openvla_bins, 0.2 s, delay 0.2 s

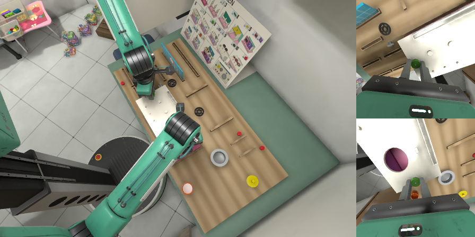R 22 99 679, 5 35 94, 96 -27 5, 23. L -107 -100 763, 6 35 93, -8 94 -35, 23. Base. Camera 1620, -6 -35 -93

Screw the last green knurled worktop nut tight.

128 129 128 129 128 129 43 128 128 128 128 128 128 43 128 128 128
